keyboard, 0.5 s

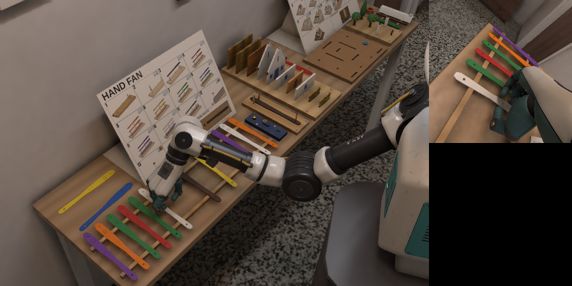R -126 1059 798, 0 100 0, -66 0 -75, 10, tips 17 29 107, 17 65 108, 6 43 74, -9 40 66, -21 39 59. Base. Camera 1866, 0 72 70, 100 0 0

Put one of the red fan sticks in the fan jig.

> a49 f8 s58 q1 x1
